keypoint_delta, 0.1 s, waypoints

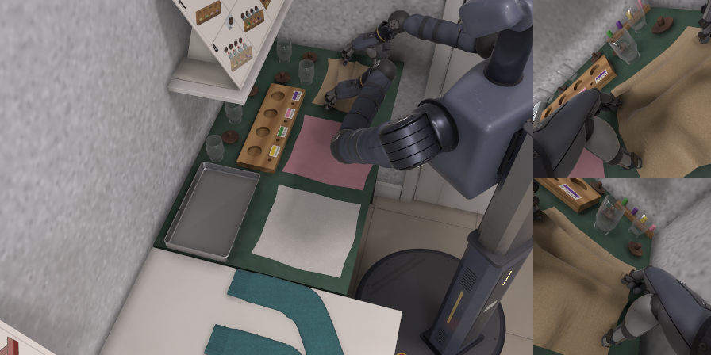R 264 1359 1548, -2 100 1, -95 -2 32, 92, tips 15 -8 124, 22 99 126, 4 98 125, -12 93 122, -28 94 107. L 197 1359 1348, -3 100 2, 94 3 -35, 93, tips 15 7 123, 21 -103 125, 5 -100 126, -13 -104 122, -27 -100 105. Base. Camera 1372, -4 79 61, 100 5 0

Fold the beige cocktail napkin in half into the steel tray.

R505504498490502504499497501t501500501i499502500m500502500r500504500l500503499 L505503500489502502497496499t501499500i500500500m499497500r500500500l499497499 B500500500
